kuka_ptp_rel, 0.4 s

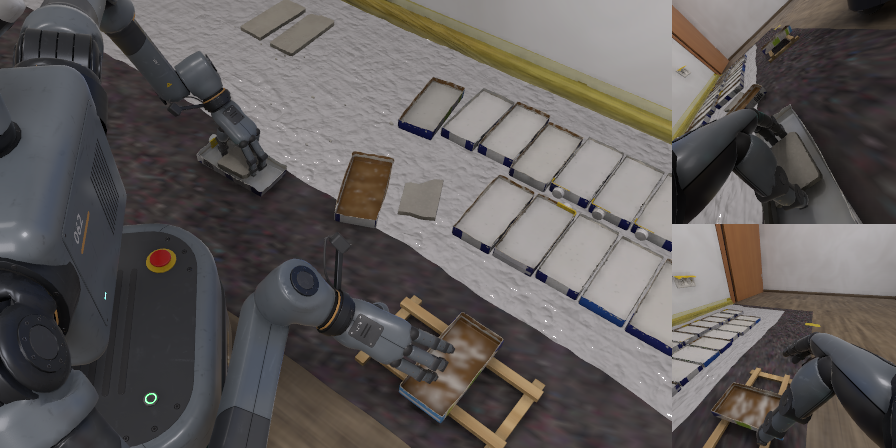R joints 27 36 -69 116 -17 -90 137, 522 -43 226, 50 33 -80, 66 -75 10, 96, tips 17 -13 122, 29 106 123, 6 107 125, -18 107 121. L joints -16 87 -57 74 14 41 34, 256 563 26, 1 -1 -100, -75 66 -2, 77, tips 17 3 124, 28 -90 124, 6 -90 125, -14 -43 56. Torso joints 6. Camera 353 -541 1095, 7 64 -77, 99 -11 0

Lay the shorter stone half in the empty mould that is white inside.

L: PTP_REL {A1 0.58, A2 -0.89, A3 -0.38, A4 -1.00, A5 -0.46, A6 0.12, A7 0.17}
L: GRIP(62.4)
L: SET_thumb({thumb_x -1.1, thumb_y 0.0, thumb_z 0.7})
L: SET_index({index_x 0.9, index_y -0.2, index_z 0.8})
